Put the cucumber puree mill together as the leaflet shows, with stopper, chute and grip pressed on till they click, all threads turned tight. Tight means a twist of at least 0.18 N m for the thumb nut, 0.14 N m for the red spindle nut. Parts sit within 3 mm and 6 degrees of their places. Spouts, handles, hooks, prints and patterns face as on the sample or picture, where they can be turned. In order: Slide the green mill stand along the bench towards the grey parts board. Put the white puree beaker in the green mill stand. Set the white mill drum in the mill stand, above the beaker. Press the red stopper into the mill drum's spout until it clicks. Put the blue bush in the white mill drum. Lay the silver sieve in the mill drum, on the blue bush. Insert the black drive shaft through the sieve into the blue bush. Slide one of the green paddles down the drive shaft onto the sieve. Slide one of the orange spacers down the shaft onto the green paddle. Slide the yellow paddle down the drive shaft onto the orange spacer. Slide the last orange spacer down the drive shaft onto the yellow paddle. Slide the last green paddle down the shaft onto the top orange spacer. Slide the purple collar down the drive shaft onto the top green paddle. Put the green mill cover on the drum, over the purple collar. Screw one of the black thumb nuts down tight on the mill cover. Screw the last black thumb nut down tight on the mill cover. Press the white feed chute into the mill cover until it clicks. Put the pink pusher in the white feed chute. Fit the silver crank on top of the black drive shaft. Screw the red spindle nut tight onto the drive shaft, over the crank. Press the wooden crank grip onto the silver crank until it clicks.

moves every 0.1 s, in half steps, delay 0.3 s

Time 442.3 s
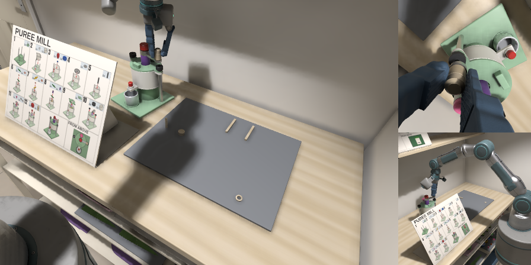C543 R464588440497599514400497497020e440487347

hold
R498518498
R498510496
R498502496
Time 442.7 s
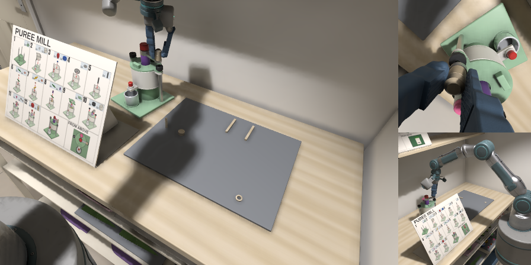C543 R465588440496599515400497497020e440488347

R498496496498500500510
R498496496500500500503
hold
hold
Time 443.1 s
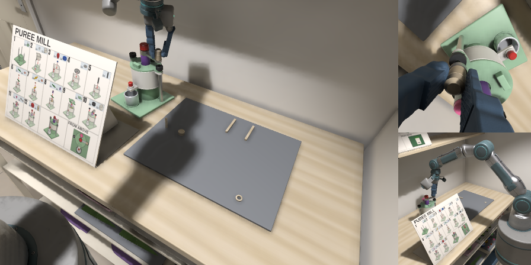C543 R465588440497599513400497497020e440488347

hold
hold
R500496496500500500506
hold
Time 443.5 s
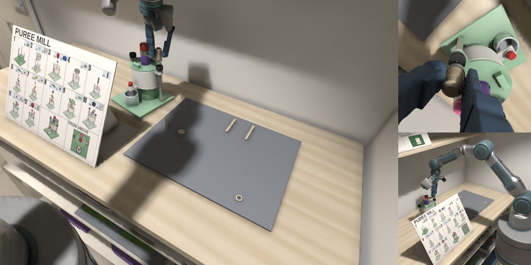C543 R464588440497599514400497497023e440487346

R500498498
hold
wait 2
R502496498500496496500
R502494502500492494490
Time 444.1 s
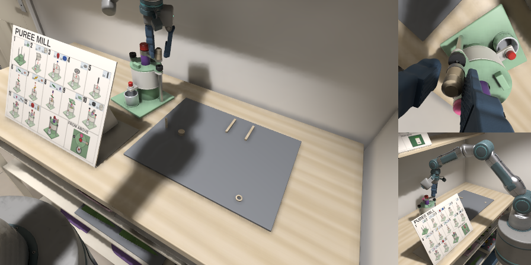C543 R464588440497599513400497497029e440487346

hold
hold
hold
hold
hold
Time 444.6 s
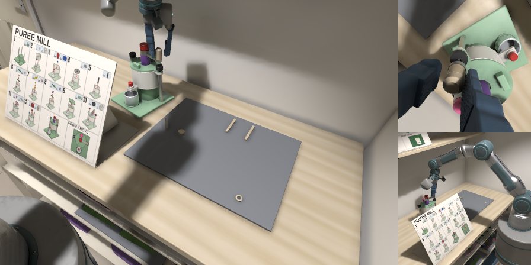C543 R465588441499599513400500493021e439488347

hold
R498498494500504500500
R498498494500508500503
hold
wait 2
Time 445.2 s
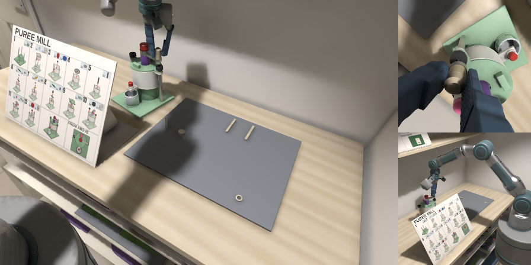C543 R464588440499599513400500496021e439487347

R500496496
hold
R500496496500500500505
hold
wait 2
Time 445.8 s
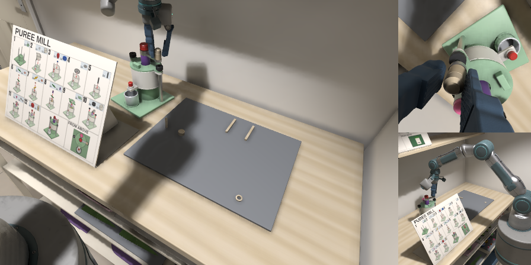C543 R464588440499599513400500497028e439487346

R498488498
R498478496
R498468494
R498464490
R495470474
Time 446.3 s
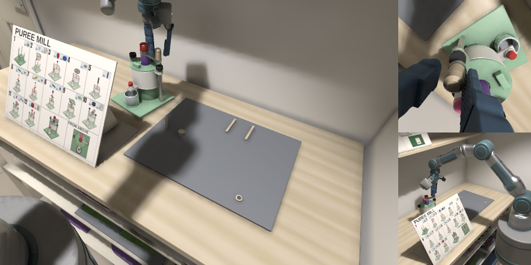C543 R464586440499599513400500497029e439487346

R487478454
R480476429
R477472411
R475470401
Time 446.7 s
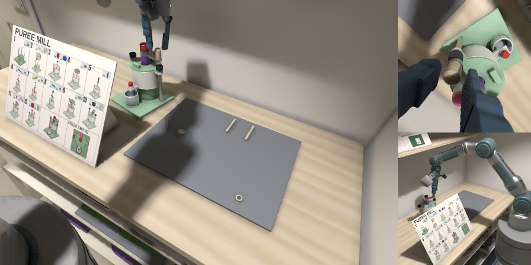C543 R463580435499599513400500497029e437482341

R475472403
R479476417
R482482433
R489496458
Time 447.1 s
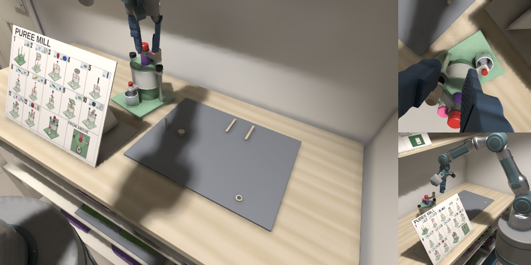C543 R457575416500599514400500497029e432470324

R495506478
R498508492
hold
hold
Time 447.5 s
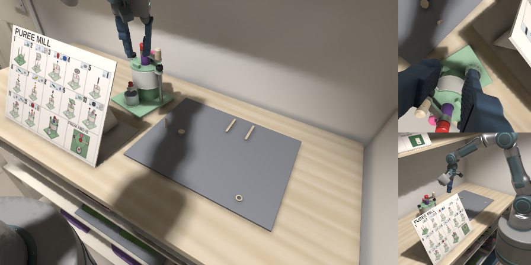C543 R455573407499599514400500497029e430466316

hold
hold
hold
hold
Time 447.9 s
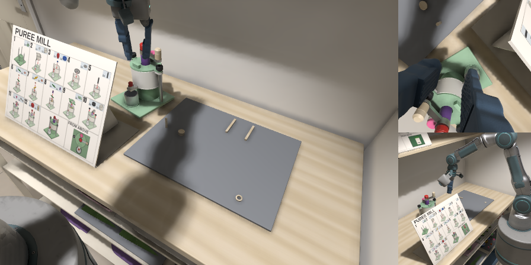C543 R455574406499599513400500497029e430466316

hold
hold
hold
hold
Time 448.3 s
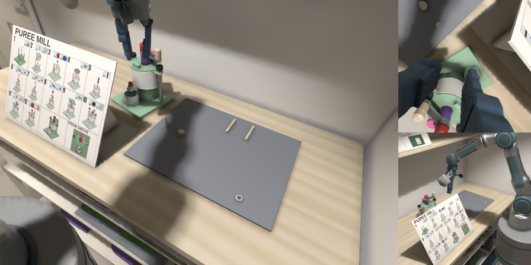C543 R455574407499599513400500497029e430467316

hold
hold
hold
hold
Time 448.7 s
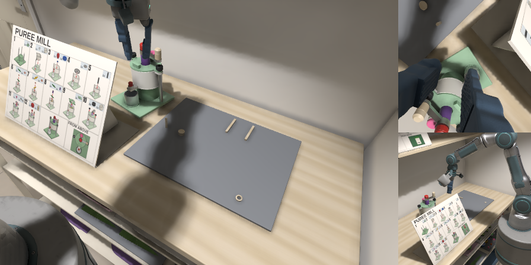C543 R455574407499599513400500497029e430467316

done
